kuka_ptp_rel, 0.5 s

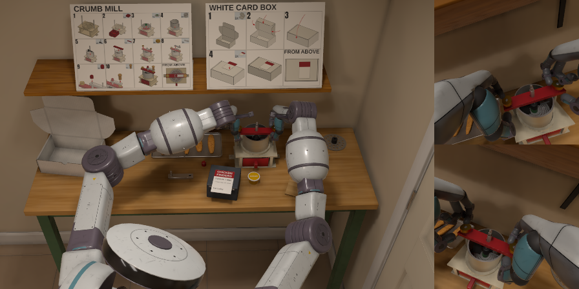R joints 115 16 -41 52 61 -76 7, 1039 -83 994, -5 26 -97, 94 34 4, 20, tips 24 30 133, 26 87 135, 9 55 93. L joints 129 25 -81 77 54 -78 83, 989 48 997, 15 -22 -96, -90 -43 -4, 22, tips 24 -30 133, 25 -90 135, 9 -55 93. Torso joints 284. Base. Camera -401 -334 2303, 69 23 -69, 32 -95 1

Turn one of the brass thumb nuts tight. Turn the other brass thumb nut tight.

R: PTP_REL {A1 3.65, A2 -3.17, A3 0.53, A4 -11.25, A5 0.35, A6 2.09, A7 -6.41}
R: GRIP(19.5)
R: SET_index({index_x -0.1, index_y -1.1, index_z -0.3})
L: PTP_REL {A1 -0.02, A2 -3.90, A3 0.24, A4 -7.63, A5 0.14, A6 2.30, A7 -3.04}
L: GRIP(19.7)
L: SET_index({index_x 0.4, index_y 1.1, index_z -0.4})
SET_torso({t1 -1.0})
SET_base({forward -0.1, left -0.5, turn_left -0.17})
